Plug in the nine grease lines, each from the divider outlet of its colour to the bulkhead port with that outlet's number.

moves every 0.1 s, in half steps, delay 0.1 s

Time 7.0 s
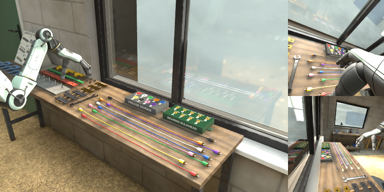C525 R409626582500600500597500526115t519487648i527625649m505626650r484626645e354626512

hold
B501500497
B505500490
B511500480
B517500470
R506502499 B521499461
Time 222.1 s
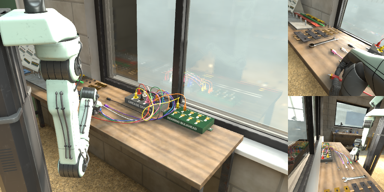C525 R422683567467594510529500596001t522540628i524568631m508552584r486549575e431674457

R500480500r500501497
Rt500503499i501497498m500501497
Ri501496498r500501498
hold
R502498501500500497500t501504499
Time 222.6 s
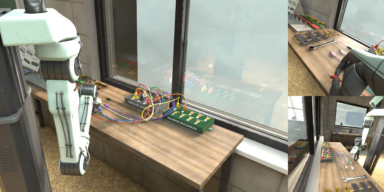C525 R422679567467594510529500596001t522541628i524568631m508553579r486550571e431674460

R510486510499504492500t501507497i501493496
R521472518499508484500t501509496i502491495m500500499r500500499
R539462518498504476500
R555454516495496469500t501510495i502490494m500501498r500501498
R574446507494484464500t501511495i501489494
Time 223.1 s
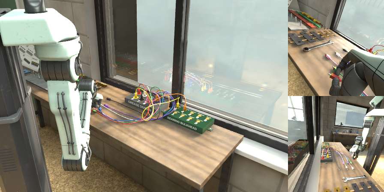C525 R428673570478597510532498595000t523541629i525568631m508553578r486551569e432674468

R590444496492472460500i501488493
R597448489492462460500t501512494i502488493
R599452483494458461500i503487493
R600456478498456459500t502513493i503487492
R604460476501452458500t502514493i503486492m500499501r500499501
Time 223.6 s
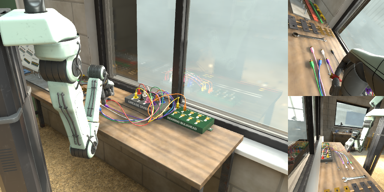C525 R453659569512599504503496600001t522541629i524568631m508554576r486552568e437672486

R604466476502452460500i501486491
R601470477507456460500t502515493i501485491
R599474480510458463500t502515492i500485490m500500501
R599478483513458465500t502516492
R599484486517460466500t502512494i503488493m500501499r500501499
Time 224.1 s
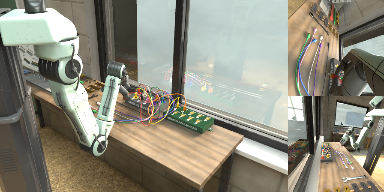C525 R483650563543588521459498591000t523541629i524568631m508553577r486551569e448670488

R599490486519464467500t501509496i501490494m500501498
R598492487521466468500
R602496492525466469500t501508496i500491494r500500499
R607502496528466468500
R607512499531468471500t501511494i502489493
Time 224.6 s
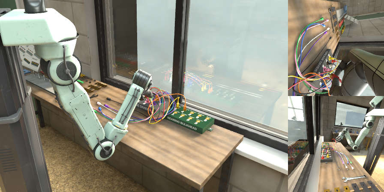C525 R511646561553565554429498571001t523541629i524568631m508554576r486552568e457669481

R602522502530474475500t501509496i502491495m500500499
R596532508528478478500t501511495i502490494
R585542515527484480500t502513494i503488493
R573550518522490484500t502516492i503485491
R551552518515498489500t502517491i503483489m500500501
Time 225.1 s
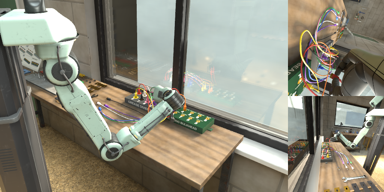C525 R536650563548537579415499552001t523541629i524568631m508554575r486552567e467667478

R534548517510502493500t502519489i502481487
R518538513506504495500
R509524509
R502512504t503519490
Rt502515493i503485491m500500499
